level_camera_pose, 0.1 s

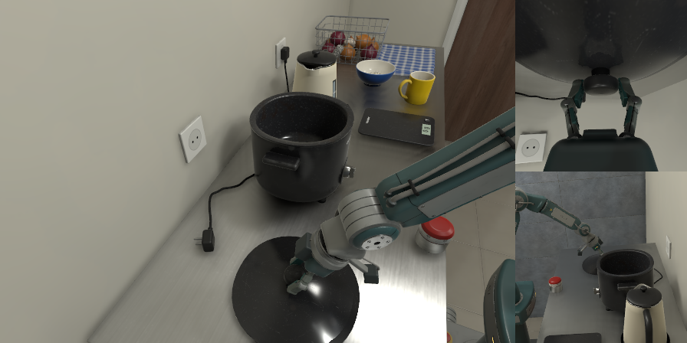R 40 517 298, -49 87 9, -17 0 -99, 42. Camera 572, -4 66 75, 100 6 0
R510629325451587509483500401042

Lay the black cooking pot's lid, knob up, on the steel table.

R510629325451587508483500401032
